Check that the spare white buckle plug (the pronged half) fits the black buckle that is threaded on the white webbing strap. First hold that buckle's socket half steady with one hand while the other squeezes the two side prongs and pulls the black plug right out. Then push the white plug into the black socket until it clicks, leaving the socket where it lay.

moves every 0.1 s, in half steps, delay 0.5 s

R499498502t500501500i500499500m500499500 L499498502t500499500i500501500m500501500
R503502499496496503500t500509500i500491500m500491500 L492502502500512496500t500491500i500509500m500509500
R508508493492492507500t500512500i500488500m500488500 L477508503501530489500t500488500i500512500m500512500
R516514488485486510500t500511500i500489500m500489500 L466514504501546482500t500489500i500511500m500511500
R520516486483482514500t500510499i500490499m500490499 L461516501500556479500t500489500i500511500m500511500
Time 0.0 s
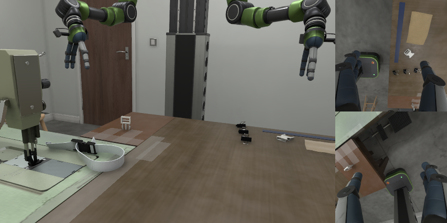C514 R413516494500600493428505569126t500425646i512574647m488574647e443454585 L622516463500600500462500407126t500575645i512426647m488426647e583456553

R520518484482480515500t500511500i500489500m500489500 L456516496501562478500t500489500i500511500m500511500
R520518484482480515500t500511500i500489500m500489500 L455514491499568477500t500489500i500511500m500511500
R520518484481480517500t500512500i500488500m500488500 L450514488498572476500t500489500i500511500m500511500
R521518482481480517500t500511500i500489500m500489500 L447514484497574477500t500489500i500511500m500511500
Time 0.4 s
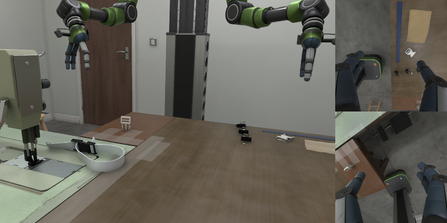C514 R414517493498599490426505567112t500435646i512564647m488564647e443454586 L620517463504600500453502412113t500566646i512436647m488436647e582456553

R521518482480480519500t500511500i500489500m500489500 L442514481495578476500t500489500i500511500m500511500
R522516481479478520500t500511500i500488500m500488500 L438514476492580477500t500489500i500512500m500512500
R522514481480476523500t500512500i500488500m500488500 L432514473489584478500t500489500i500512500m500512500
R522514481480476523500t500504500i500497500m500497500 L426512468488586477500t500488500i500512500m500512500
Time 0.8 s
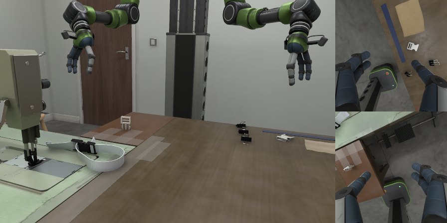C514 R417520490491597479418505557087t500447646i512551647m488551647e446456588 L613520462517598496424511436088t500553646i512448647m488448647e579456553

R521514482479476525500t500512498i500491499m500491499 L419510464485588478500t500488500i500512500m500512500
R520512481479476525500t500503499i500497499m500497499 L412508464484590480500t500498500i500501500m500501500
R520512481478476527500t500511498i500491499m500491499 L405508465482592479500t500492498i500507499m500507499
R520510481478476527500t500498500i500501500m500501500 L401506465480596479500t500495500i500505500m500505500
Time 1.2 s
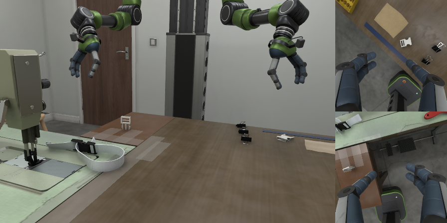C514 R421523486483592466411501545061t500460646i512538647m488538647e449457590 L603523458527595482405522477062t500540646i512461647m488461647e576457553

R519510483479476529500t500497501 L393506465478596478500t500492498i500506499m500506499
R519508483479476529500t500495501 L390506468477598480500t500486496i500511497m500511497
R519508483481476530500 L382504473475598479500t500497499i500503499m500503499
R518508485481474530500 L382504477475600479500t500493498i500507498m500507498
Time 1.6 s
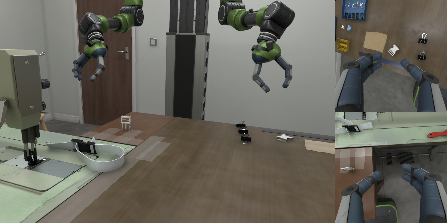C514 R424526481476584452406491532044t500469645i512531646m488531646e452458593 L589525450523588459410536526042t500530646i512471647m488471647e572457552

R516506484481474533500 L381504483473600478500t500507503i500496502m500496502
R515506486481476533500 L381504488472600477500
R515504486483476534500 L382504493471598474500
R515504486483476534500 L385504497471598474500
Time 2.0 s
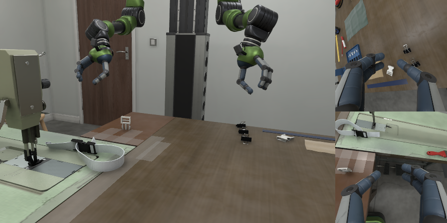C514 R428527477470572438405478520046t500468645i512531646m488531646e454458595 L570526443504579439445552565022t500519643i512480645m488480645e569457551

R514502487485476535500 L389506502471598474500
R512502486485476535500 L395506507470598472500
R511502488485476535500 L400508510468596471500
R513504489487478536500 L406508512468594468500
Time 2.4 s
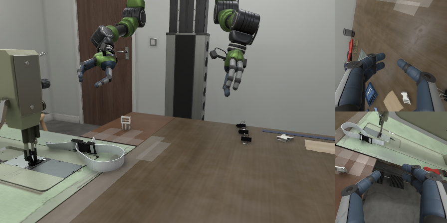C514 R430528474468560427408463510047t500467645i512532646m488532646e455459595 L550527440478571433490566574025t500522645i512479646m488479646e565456549

R512504491488478537500 L414510514468592468500
R510504490489478535500 L420508512466590467500
R510504490489478535500 L429508513467588465500
R510504490492478535500 L432508510465586464500
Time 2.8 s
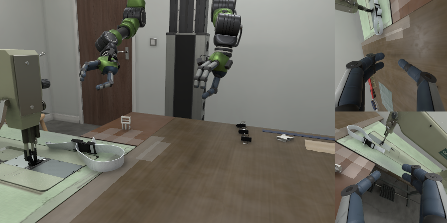C514 R433529471468543416419442501047t500467645i512532646m488532646e456459595 L527529440448565445547576546030t500524646i512477647m488477647e561455545

R509504492492480535500 L440506505465582464500
R509506492492480535500 L444508505465580464500
R508506493495480534500 L449504501462576465500
R507506492495482534500 L451502498462574465500
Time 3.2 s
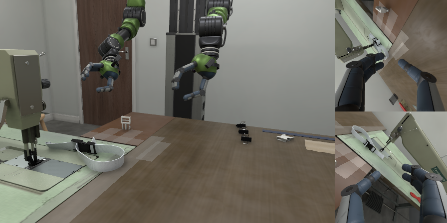C514 R435530468472530409434425495047t500467645i512532646m488532646e456458593 L512531442436568465574567495030t500524646i512477647m488477647e556453542

R504504493496482532500 L454498492462570465500
R506506494497484530500 L455494491462566465500
R504504493498484529500 L458494490463562468500
R504504493498484529500 L458492488462560469500
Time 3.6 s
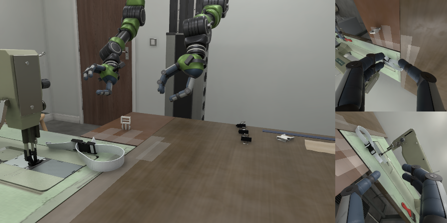C514 R437531466479520404452413492047t500467645i512532646m488532646e455457590 L501532443438577482571544445030t500524646i512477647m488477647e551451539

R503506495499484527500 L458488485464558470500
R502506497499486527500 L458486485465554473500
R502504497500486525500 L458482485466548474500
R502504497499488522500 L461482487467544477500
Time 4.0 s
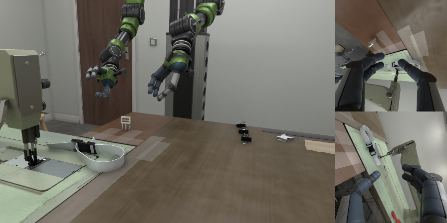C514 R438532465486514402471405490047t500467645i512532646m488532646e455456587 L493533442450586488546514412030t500524646i512477647m488477647e546449537

R501502498499490518500 L471484491473534483500
L484488496484520491500
L496494500
hold
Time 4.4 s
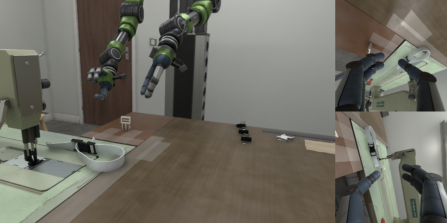C514 R438533463493511401486402490047t500467645i512532646m488532646e454455583 L486532439461591485517491402030t500524646i512477647m488477647e542447535

hold
hold
hold
R503496504 L503496504
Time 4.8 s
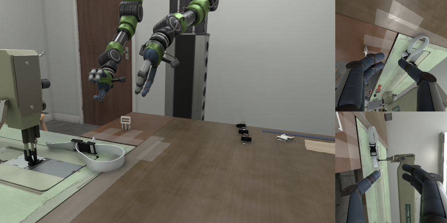C514 R438534462498510401498401490047t500467645i512532646m488532646e453454580 L481529436467592478492474404030t500524646i512477647m488477647e539445534

R503494504 L504496505
L504496505
hold
hold
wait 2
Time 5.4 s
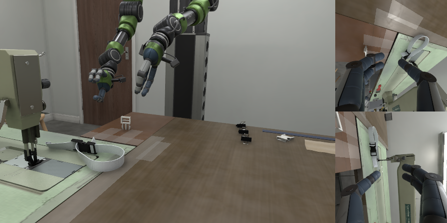C514 R438534463498510401498401490047t500467645i512532646m488532646e453454581 L481529436467592478492474404030t500524646i512477647m488477647e539445534

L501496503
hold
Re502510505 Le500506500
R503496504e503516511
Re503522515 Le503518504
Re503522515 Le503518504
Re503524515 Le503522504
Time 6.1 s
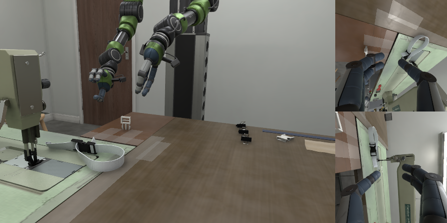C514 R439533463498510401498401490047t500467645i512532646m488532646e454454581 L481529437467592478492474404030t500524646i512477647m488477647e540446535

Re503528515 L502496501e503526504
Re504532518 L502496501e504528505
Re504534518 Le503532506
Re504536518 Le503534506
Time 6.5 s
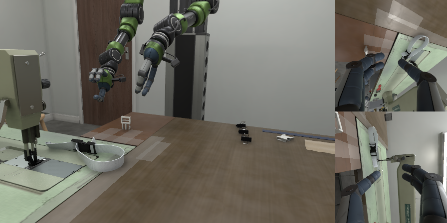C514 R439533463498511401498401489047t500467645i512532646m488532646e454456583 L481529437467592478492474404030t500524646i512477647m488477647e540448536

Re504538518 Le503536506
Re504542518 Le503538506
Re504544518 Le502542505
Re504546518 Le503544504
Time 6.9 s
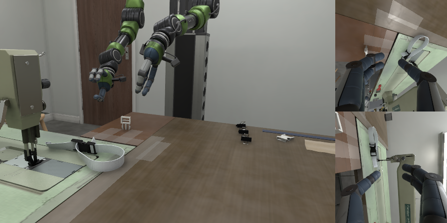C514 R439533463498511401498401489047t500467645i512532646m488532646e455461587 L481529437467592478492474404030t500524646i512477647m488477647e541453537

Re504548518 Le503544504
Re503548515 Le503546504
Re503550515 Le501548503
Re503552515 Le502548501
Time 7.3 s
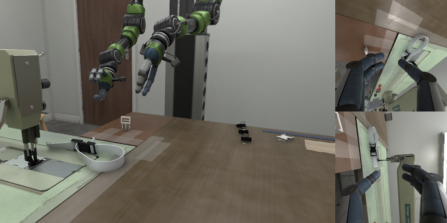C514 R439533463498511401498401489047t500467645i512532646m488532646e456468591 L481529437467592478492474404030t500524646i512477647m488477647e542460539

R500496500e502552513 L499496502e500550500
Re502552513 Le498550499
Re501554510 Le499550497
Re501554510 Le499550497
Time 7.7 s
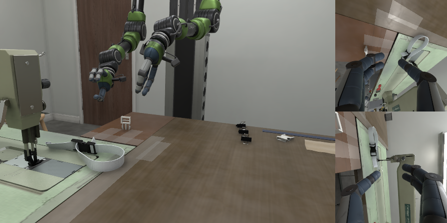C514 R439533463498511401498401489047t500467645i512532646m488532646e457477595 L481529437467592478492474404030t500524646i512477647m488477647e543468541

Re502554508 Le497550496
Re502554505 Le498548495
R501498503e502552505 Le497548494
Re501552503 Le495546493
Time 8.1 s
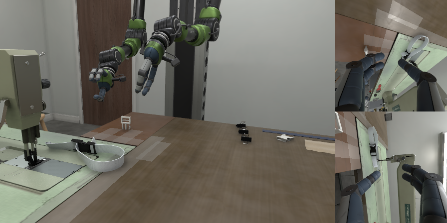C514 R439533463498511401498401489047t500467645i512532646m488532646e457486598 L481529437467592478492474404030t500524646i512477647m488477647e543477542

Re499552502 Le496546491
Re500552500 Le496546491
Re499552497 Le494546490
Re499552497 Le494544490
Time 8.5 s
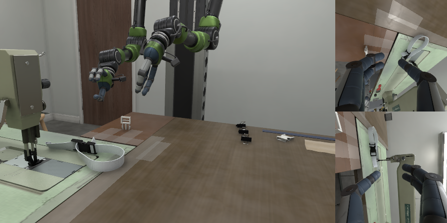C514 R439533463498511401498401489047t500467645i512532646m488532646e458496600 L481529437467592478492474404030t500524646i512477647m488477647e543486542

Re498550495 Le493544487
Re498550495 Le493542487
Re499550493 Le493542487
Re498550492 Le492542486
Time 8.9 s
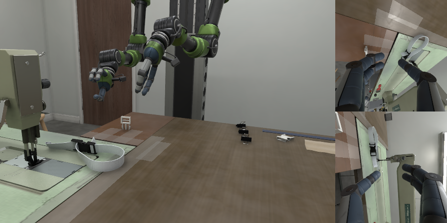C514 R439533463498511401498401489047t500467645i512532646m488532646e458505601 L481529437467592478492474404030t500524646i512477647m488477647e543495541

Re499550490 Le493542484
Re497550489 Le491540483
Re497548489 Le491540483
Re498548487 Le491538483
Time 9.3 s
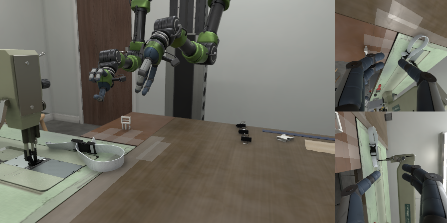C514 R439533463498511401498401489047t500467645i512532646m488532646e458514601 L481529437467592478492474404030t500524646i512477647m488477647e542503539

Re496548486 Le491538483
Re497548485 Le489538482
Re495548484 Le489538482
Re496548482 Le490536481
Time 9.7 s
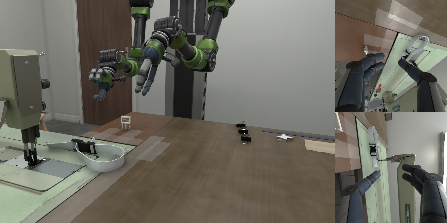C514 R439533463498511401498401489047t500467645i512532646m488532646e458523600 L481529437467592478492474404030t500524646i512477647m488477647e541511537

Re496546482 Le490536481
Re495546481 L502500501e490534481
Re496544479 Le488534480
Re496544479 Le488532480
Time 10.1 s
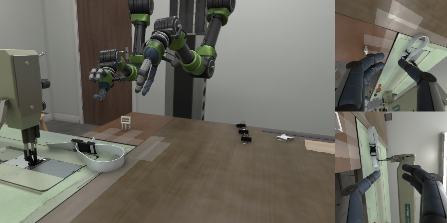C514 R439533463498511401498401489047t500467645i512532646m488532646e457532598 L481529437467592478492474404030t500524646i512477647m488477647e539518535

Re496540479 Le490530481
Re495536481 Le491524483
Re496530482 Le492522486
Re495526484 Le492518486
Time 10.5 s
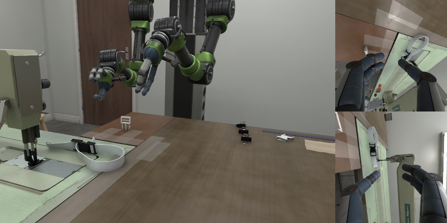C514 R439533463498511401498401489047t500467645i512532646m488532646e457540596 L481529437467592478492474404030t500524646i512477647m488477647e538525532

R501500503e497524485 Le493516487
Re496522486 L501500503e492516489
Re496520486 Le494514490
R500500500e496518486 Le494512490
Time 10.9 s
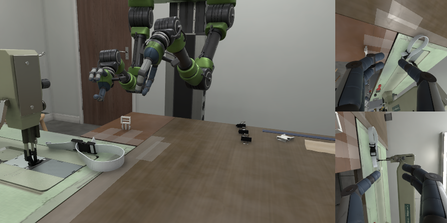C514 R439533463498511401498401489047t500467645i512532646m488532646e456548592 L481529437467592478492474404030t500524646i512477647m488477647e536530529

Re498514487
hold
Re498510492 Le497506494
L501500503
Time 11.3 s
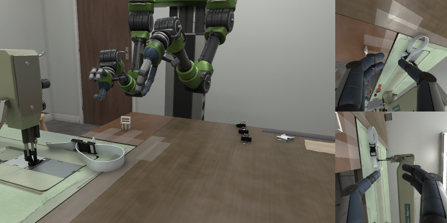C514 R439533463498511401498401489047t500467645i512532646m488532646e455552590 L481529437467592478492474404030t500524646i512477647m488477647e535534526

hold
hold
hold
R511498476 L475502470500504500500
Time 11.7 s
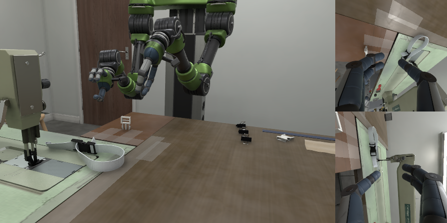C514 R439533463498511401498401489047t500467645i512532646m488532646e455555588 L481529437467592478492474404030t500524646i512477647m488477647e534536525

R520496452 L448504438500510500500
R529494432 L426506415500514500500
R530496427 L420508409500514500500
R531494428 L422506410498514499500
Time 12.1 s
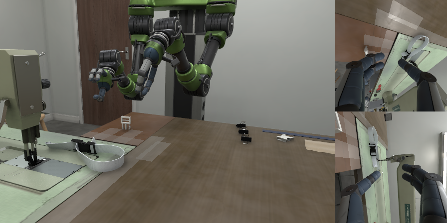C514 R439533463498510401498401490047t500467645i512532646m488532646e455556588 L481529437467592478492474404030t500524646i512477647m488477647e534536525

R530492430 L423504413497514501500
R529492436 L427504418497514501500
R527494440 L431504422499512502500
R519494453 L448502441499510502500
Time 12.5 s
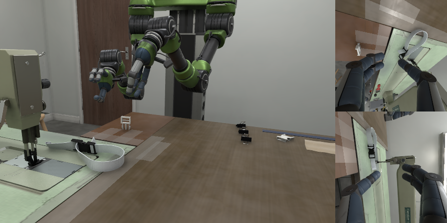C514 R441533456498510401498401490047t500467645i512532646m488532646e455554582 L474530428466592480488475404030t500524646i512477647m488477647e531530519

R513496473 L472498468
hold
L499496502
hold
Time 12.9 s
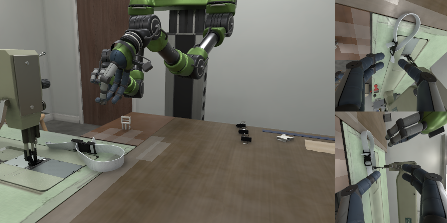C514 R447532443498511401498401490047t500467645i512532646m488532646e456549572 L460531412465592483479475405030t500524646i512477647m488477647e524513509

hold
L501500503
L501500503
R499500502 L501500503
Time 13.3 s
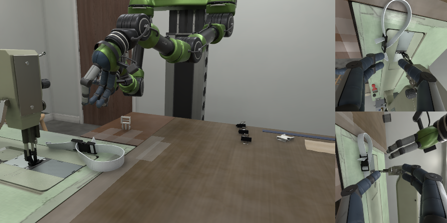C514 R449532436498511401498401489047t500467645i512532646m488532646e457547567 L453532404464592485475475406030t500524646i512477647m488477647e521498503

hold
R499500502
hold
hold
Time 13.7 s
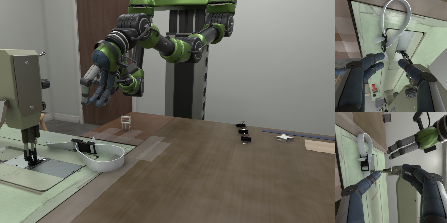C514 R449531437498511401498401490047t500467645i512532646m488532646e457547567 L453532404464592485475475406030t500524646i512477647m488477647e521498504

R501504503e498504495 L501504503e498504499
R501516503e498518495 L503516504e498516499
R501534503e500534496 L503534504e498534499
R500550500e499546497 L501550503e500544500
R500560500e501552498 L501560503e500550500
R502560501e500552500 L501560503e498550499
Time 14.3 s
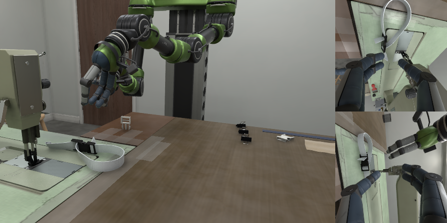C514 R449532436498510401498401490047t500467645i512532646m488532646e457547567 L453532404464592484475475406030t500524646i512477647m488477647e521498504

R501550503e499550497 L501550503e498546499
R501532503e499540493 L501532503e499538497
R501514503
hold
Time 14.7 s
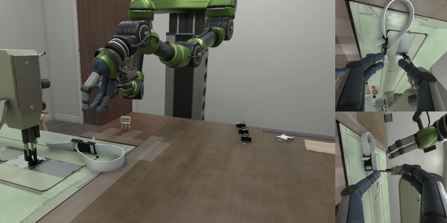C514 R449537437498511401498401489047t500467645i512532646m488532646e457552567 L453537404464592484475475407030t500524646i512477647m488477647e521504504

hold
hold
hold
hold
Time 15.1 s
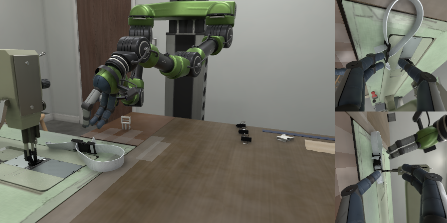C514 R449546436498511401498401489047t500467645i512532646m488532646e457561567 L453546404464592484475475407030t500524646i512477647m488477647e521513504

L499522502
L497542501497498501500
L496552503
L498546503
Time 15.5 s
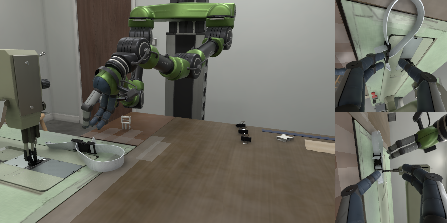C514 R449547437498510401498401490047t500467645i512532646m488532646e457562567 L453547404464592484475475407030t500524646i512477647m488477647e520514503

L501536503
L503532504
L503530504
L503528504
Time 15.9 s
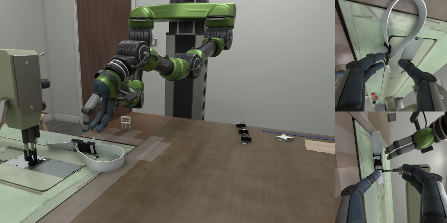C514 R449547437498510401498401490047t500467645i512532646m488532646e457562567 L453551404464592484476474406030t500524646i512477647m488477647e520515504

L503518504
L503510504
hold
hold
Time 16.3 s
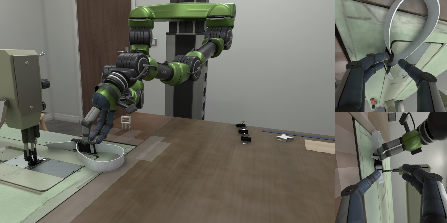C514 R449547437498511401498401490047t500467645i512532646m488532646e457562567 L452558404464592483476474407030t500524646i512477647m488477647e521517504

hold
hold
hold
hold
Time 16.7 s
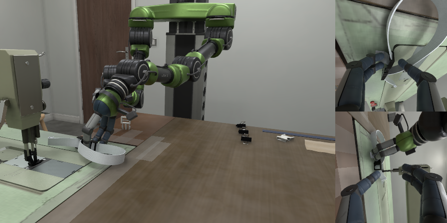C514 R449547437498510401498401490047t500467645i512532646m488532646e457562567 L452562404464592483476474407030t500524646i512477647m488477647e521517505

L501496503
hold
hold
L503498504
